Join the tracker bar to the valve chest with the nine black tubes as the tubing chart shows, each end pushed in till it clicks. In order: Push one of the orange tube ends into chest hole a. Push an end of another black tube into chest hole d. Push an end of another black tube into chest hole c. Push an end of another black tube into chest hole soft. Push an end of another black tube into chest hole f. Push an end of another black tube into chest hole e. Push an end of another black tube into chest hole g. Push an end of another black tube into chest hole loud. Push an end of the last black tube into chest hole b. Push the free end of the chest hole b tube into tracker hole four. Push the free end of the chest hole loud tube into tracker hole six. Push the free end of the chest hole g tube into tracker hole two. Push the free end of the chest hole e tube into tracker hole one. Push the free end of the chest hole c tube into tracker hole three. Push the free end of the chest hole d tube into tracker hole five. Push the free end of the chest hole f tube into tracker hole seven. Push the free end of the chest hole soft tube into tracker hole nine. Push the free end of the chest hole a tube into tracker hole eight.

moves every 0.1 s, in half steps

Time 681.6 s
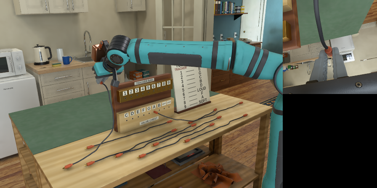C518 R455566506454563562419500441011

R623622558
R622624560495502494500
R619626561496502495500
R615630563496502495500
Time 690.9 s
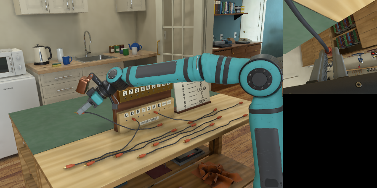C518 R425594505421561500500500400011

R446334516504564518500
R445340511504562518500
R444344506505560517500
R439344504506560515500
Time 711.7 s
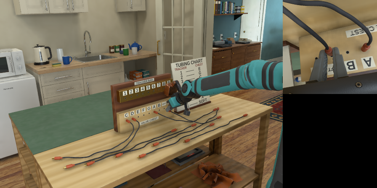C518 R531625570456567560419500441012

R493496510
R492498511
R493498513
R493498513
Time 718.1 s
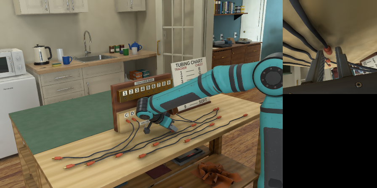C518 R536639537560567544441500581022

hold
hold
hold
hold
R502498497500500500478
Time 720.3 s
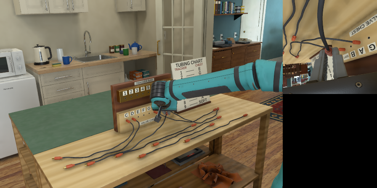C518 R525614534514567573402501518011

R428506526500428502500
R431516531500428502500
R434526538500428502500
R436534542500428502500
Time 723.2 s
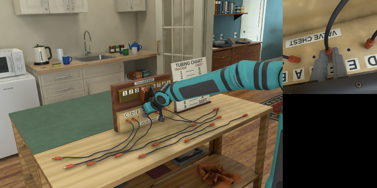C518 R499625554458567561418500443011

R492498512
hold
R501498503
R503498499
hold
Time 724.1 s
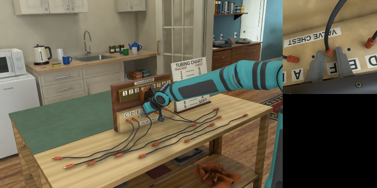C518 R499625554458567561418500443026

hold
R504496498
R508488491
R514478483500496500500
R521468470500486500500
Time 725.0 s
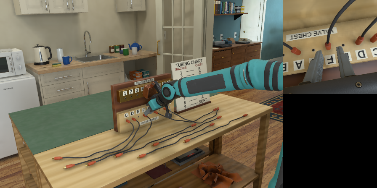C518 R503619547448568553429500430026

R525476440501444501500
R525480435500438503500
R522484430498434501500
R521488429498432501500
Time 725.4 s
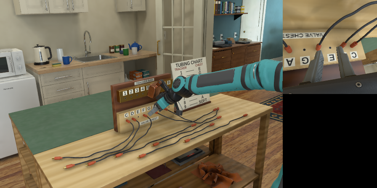C518 R507617539436567538449500414026

R521492428501432502500
R520498429501432502500
R519502429501432502500
R521508428498430500500
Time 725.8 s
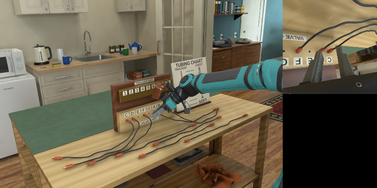C518 R510616529427567513483501402026

R521512429498430500500
R521516427498430498500
R520522427498432498500
R521528428498434498500
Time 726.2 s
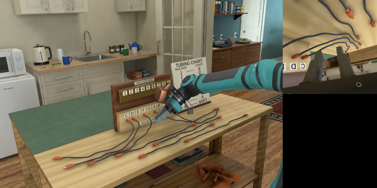C518 R512618516427567483523501403026

R519536437498438500500
R516544446498444499500
R511546463498454499500
R507542477499466497500
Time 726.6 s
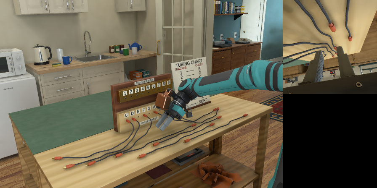C518 R515624508436567462551501414026

R507530488
R504518493
R505508496498496499500
hold
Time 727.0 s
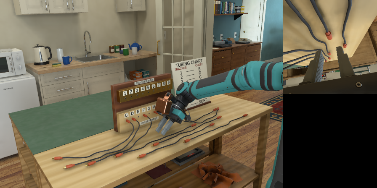C518 R515628506440567457559500419026

hold
hold
R488522486500498500500
R473546476502496501500
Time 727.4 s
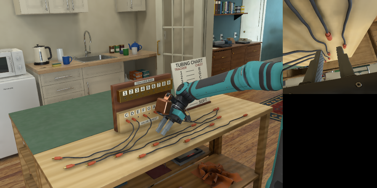C518 R515628506440567456559500419026

R465560470
R469556472
R480538480500498500500
R490522487
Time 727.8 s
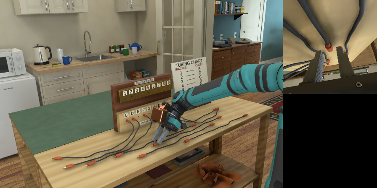C518 R510637502441567455560500420026

R496510495
hold
hold
hold
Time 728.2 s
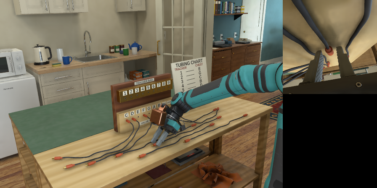C518 R509639502441567455561500421026

R504498498500500500474
hold
hold
R501498498
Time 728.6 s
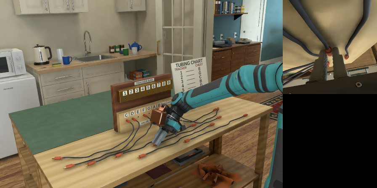C518 R509639501441567455561500421012

hold
R501494498
R503486500
R504464501
R504438501
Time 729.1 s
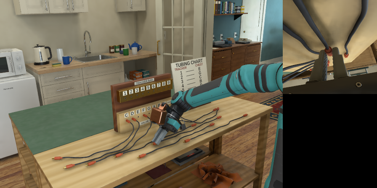C518 R509637502441567455561500421012

R499402494
R494372485
R488346473
R483330467
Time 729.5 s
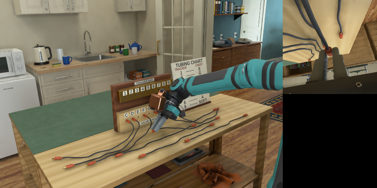C518 R508618500441567455561500421012

R479320464
R477316465
R473314472
R470314480
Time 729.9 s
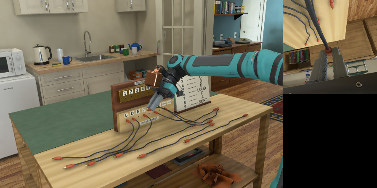C518 R504590495441568455561500421012

R466314495499506502500
R463316509498514503500
R459318531499526504500
R455324551498538506500
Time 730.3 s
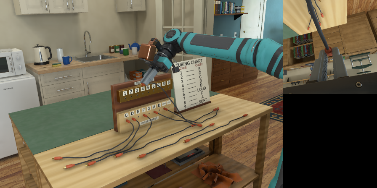C518 R498562497438567460554500416012

R447332575498550506500
R437344593498558508500
R419356602498566508500
R401368603499570508500
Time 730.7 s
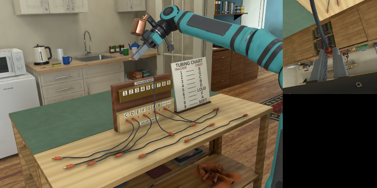C518 R488539510427565479527499404012

R379384593499574508500
R361400579502574509500
R343418556503574510500
R331432533504574510500
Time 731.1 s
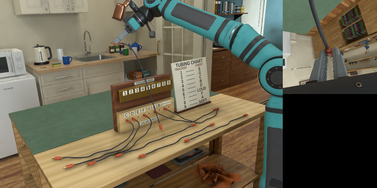C518 R467524522423563508489500401012

R324446511505574512500
R320454493504572512500
R321464482505568509500
R323470472505566509500
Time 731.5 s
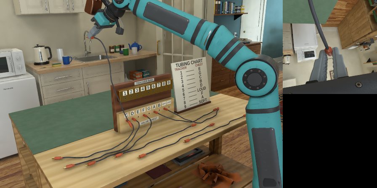C518 R440517522430560537453500412012

R329480467505560506500
R334486463506556506500
R351494463505548507500
R370502467504540505500
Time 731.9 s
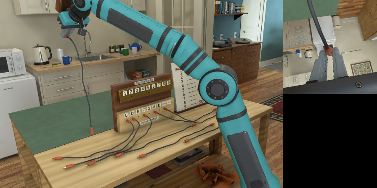C518 R415516517442558557430500429012

R385506471504532504500
R416524483503526503500
R460556502502520501500
R521580522498512499500
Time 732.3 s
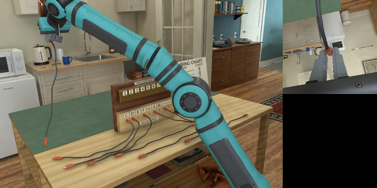C518 R402521516450556566420500440012

R581588532497506498500
R619592534495502496500
R639602527494500495500
R646608520494500495500
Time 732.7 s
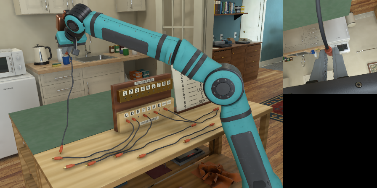C518 R418535521452558565419500441012

R649614510492500494500
R649618503492500494500
R647622496492500494500
R644626494493500492500
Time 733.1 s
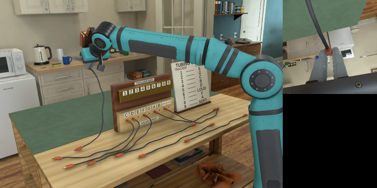C518 R441554522453562563420500441012

R639628490493500492500
R639630491492500494500
R636632491492500494500
R635632493
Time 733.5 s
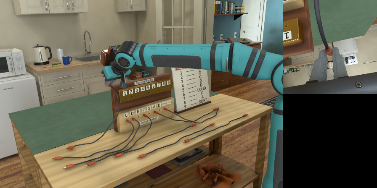C518 R459572521454565561420500440012

R633634499495502496500
R630636506
R627636520
R621634534
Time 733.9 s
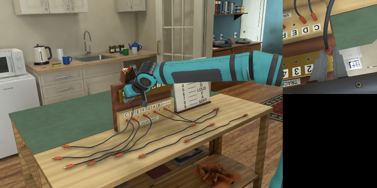C518 R481595523455566560419500441012

R614632554
R598626572
R575616587
R547600589
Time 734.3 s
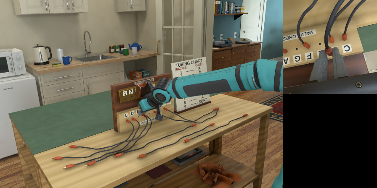C518 R495615534456567560419499441012

R516576579
R498554560
R491528536501500498500
R494514518
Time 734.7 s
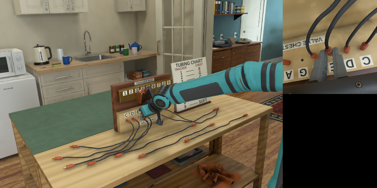C518 R496624543456567560419500441012

R498502506
hold
hold
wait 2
R499498502
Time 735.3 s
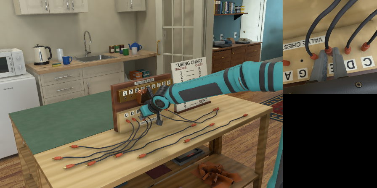C518 R495624544456567560419500441012

R498498506
R496500509
R495500511
R495498511
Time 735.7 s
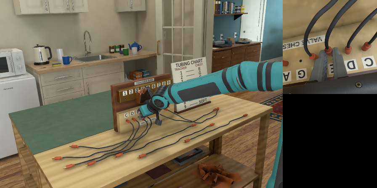C518 R494625545456567560419500441012

R493498512
R493496512
R492498511
R492496511
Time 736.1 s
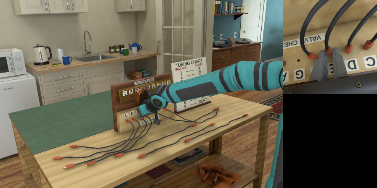C518 R493625547456567560419500441012

R492498511
R491498513
R491498513
R492498511
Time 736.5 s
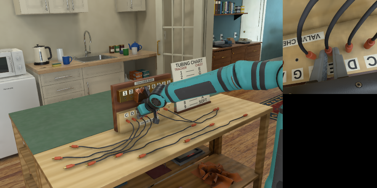C518 R492625549457567560419501441012

R493498510
R496498505
R501498498
hold
hold
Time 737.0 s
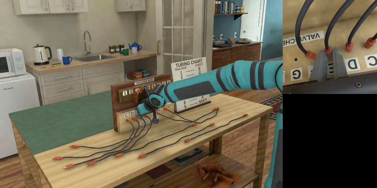C518 R491625549457567560419501441012

R501498498502500501514
hold
hold
hold
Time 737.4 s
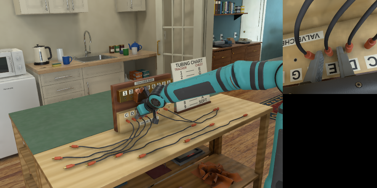C518 R491625549456567561419501441026

R504496498
R507486490499498502500
R514474481499494502500
R517452463500482500500
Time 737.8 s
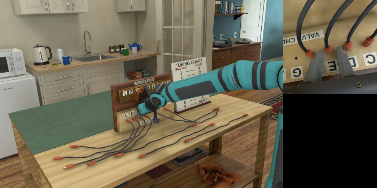C518 R492623548455567560420500440026

R520434445500470500500
R514422430500456500500
R506418419500446500500
R493422408500438500500
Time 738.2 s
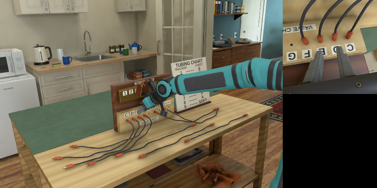C518 R494612537444567548435501424026

R481430400500432500500
R470440391498428501500
R464454385499426503500
R458470382499424503500
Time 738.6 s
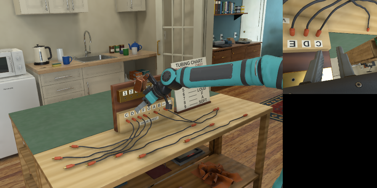C518 R490604521430567525467501406026

R456488382499424503500
R453506384498424501500
R454524387498424500500
R454544392498424500500
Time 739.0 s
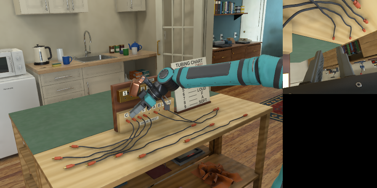C518 R483605504426567496506501400026

R457562396498424500500
R460580405498426500500
R466592419498430500500
R474594437498440499500
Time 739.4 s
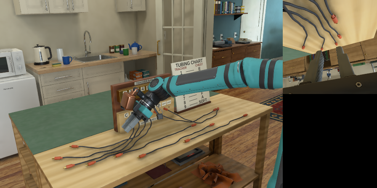C518 R476617490433567469543501410026

R484588456498452499500
R493570474498466499500
R497544486
R500522493
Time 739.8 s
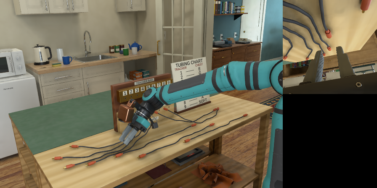C518 R474627486440567457559500419026

hold
hold
hold
hold
R489524487500502500496
